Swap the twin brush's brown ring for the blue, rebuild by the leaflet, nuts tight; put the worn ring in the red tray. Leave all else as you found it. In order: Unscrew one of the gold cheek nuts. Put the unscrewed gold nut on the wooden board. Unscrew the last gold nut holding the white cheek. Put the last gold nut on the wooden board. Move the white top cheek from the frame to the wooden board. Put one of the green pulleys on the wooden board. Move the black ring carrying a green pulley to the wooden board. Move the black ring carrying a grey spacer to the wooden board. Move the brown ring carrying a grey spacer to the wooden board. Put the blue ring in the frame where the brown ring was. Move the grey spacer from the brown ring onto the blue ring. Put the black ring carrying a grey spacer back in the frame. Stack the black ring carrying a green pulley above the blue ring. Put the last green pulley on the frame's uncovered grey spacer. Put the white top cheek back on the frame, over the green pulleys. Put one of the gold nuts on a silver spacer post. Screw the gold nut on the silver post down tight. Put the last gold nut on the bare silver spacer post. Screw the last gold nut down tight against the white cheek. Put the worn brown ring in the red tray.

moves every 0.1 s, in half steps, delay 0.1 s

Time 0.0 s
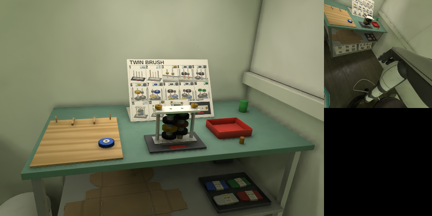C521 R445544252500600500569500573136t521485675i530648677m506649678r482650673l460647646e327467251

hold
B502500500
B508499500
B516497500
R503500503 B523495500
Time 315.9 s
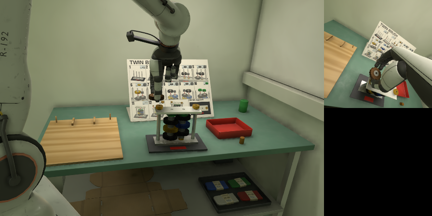C521 R503565459499600500497500600050t521531676i534603678m509602678r486561579l469559572e451469347

R605494536503530497500
R605496539503530497500
R605500539502530496500
R606504537502532496500
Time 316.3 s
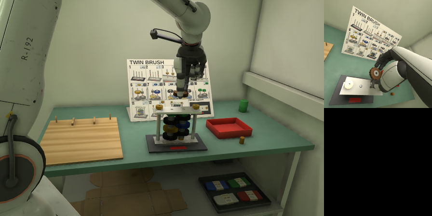C521 R526564467498600500520501598050t521531676i534603678m509602678r486561579l469559572e461474357

R605508536502532496500
R605512536503530497500
R603518537503530497500
R601528537502530496500
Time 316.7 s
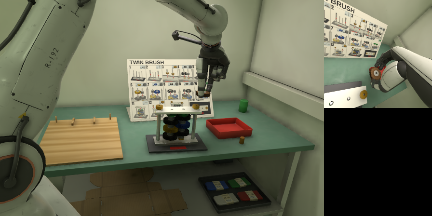C521 R549566476499600500542501591050t521531676i534603678m509602678r486561579l469559572e473483368

R596540536502528496500
R591552533502526496500
R577570527502524496500
R562586522502518496500
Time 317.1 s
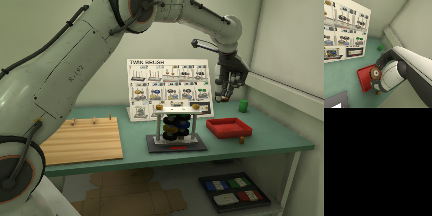C521 R570575484498600499560502580050t521531676i534603678m509602678r486561579l469559572e485498380

R542592516502512496500
R524592508503508497500
R508568503
R501534499
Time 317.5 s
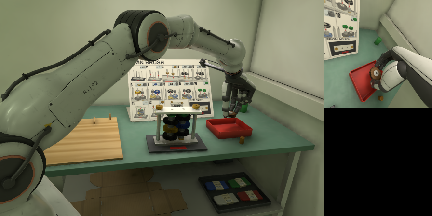C521 R580594488498600499568502574050t521531676i534603678m509602678r486561579l469559572e492510386

hold
hold
hold
hold
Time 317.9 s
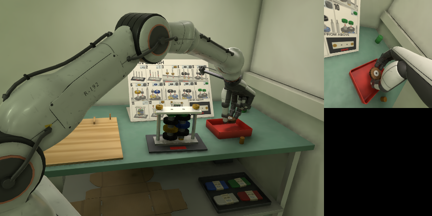C521 R580598488500600500568500574050t521531676i534603678m509602678r486561579l469559572e492511386

R500520500500500497500
R500538500
R500546500
R501534499
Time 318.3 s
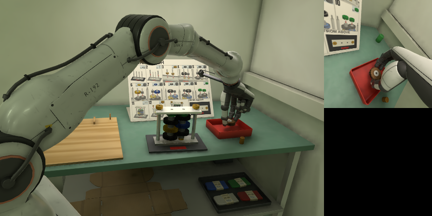C521 R580603488501600500568500574050t521531676i534603678m509602678r486561579l469559572e492512387

R500520497
hold
hold
hold
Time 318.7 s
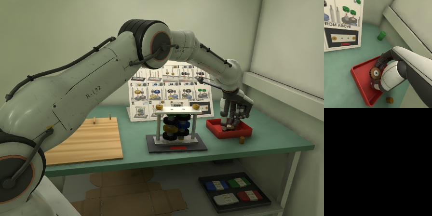C521 R581608488501600500568499574050t521531676i534603678m509602678r486561579l469559572e493514388

hold
hold
hold
R497496497
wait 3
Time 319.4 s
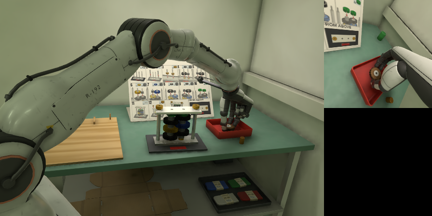C521 R580608488501600500568499574050t521531676i534603678m509602678r486561579l469559572e493514388

hold
R499502499
R499508499500500503500
R500510497
R500510497
R499498499
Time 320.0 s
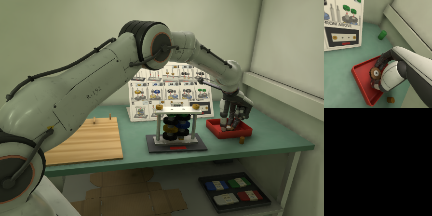C521 R580609488500600500568500574050t521531676i533602678m509602678r486561579l469559572e493515388

hold
hold
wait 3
Rt501512498i500496499m499494499
R500500497t500505500i500499500m500498500
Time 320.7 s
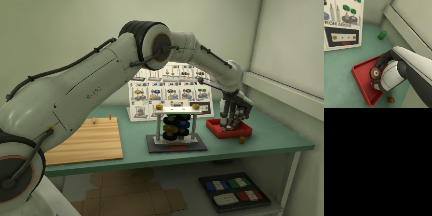C521 R580609488500600500568500574050t521531677i533602678m509602678r486561579l469559572e493515388

Rt500499500i500501500m501500500
Rt500499500m500501500
Rt500498500i500502500m500502500
Rt500498500i500502500m500503500
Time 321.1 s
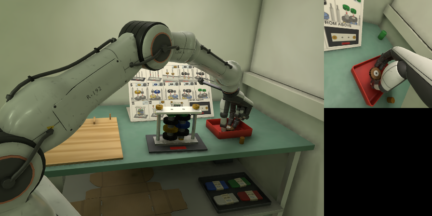C521 R580609488500600500568500574053t521529677i534604678m509603678r486561579l469559572e493515388

Rt500495500i500505500m500505500r500500501l500500501
R499490499t500494500i500506500m500507500r500499502l500499502
R499474499r500497509l501497508
R499454499r500498506l501498505
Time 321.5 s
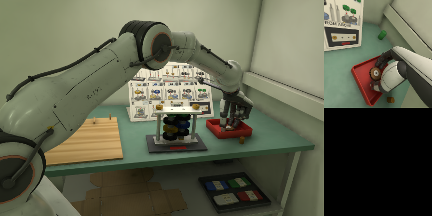C521 R580608488499600500568500573064t521524677i534610678m509609678r486560581l468559573e493515388

R499438499r500498509l501498507
R497426494r500499507l501499506
R492416488r500498505
R484412480r500500503
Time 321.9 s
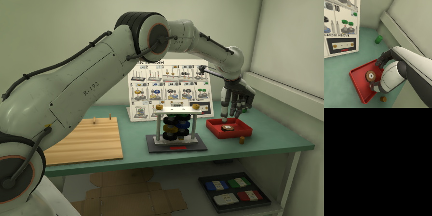C521 R580595487500600500568500573067t521522677i534611678m509611678r486557592l470556583e492510386

R471418469r500500501
R465424459
R458428452
R455438449
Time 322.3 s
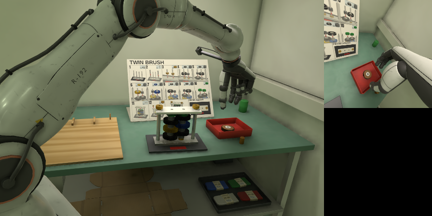C521 R574577480500600501568499573067t521522677i534611678m509611678r486557594l470556584e485498379

R455452449
R460474455
R474504469
R484522482
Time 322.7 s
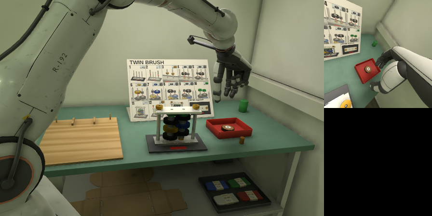C521 R565569471501600501568499573067t521522677i534611678m509611678r486557594l470556584e476485369

R492518491
hold
hold
hold
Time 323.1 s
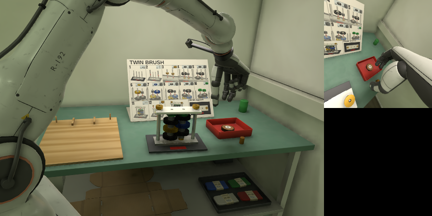C521 R564572469500600500568500573067t521522677i534611678m509611678r486557594l470556584e475484368

hold
hold
hold
hold
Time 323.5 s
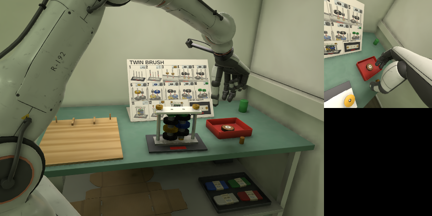C521 R564572469500600500568500574067t521522677i534611678m509611678r486557594l470556584e475484368

hold
hold
hold
hold
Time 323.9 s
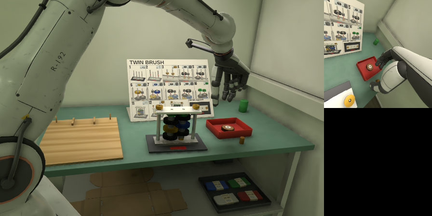C521 R564572469500600500568500574067t521522677i534611678m509611678r486557594l470556584e475484368

done
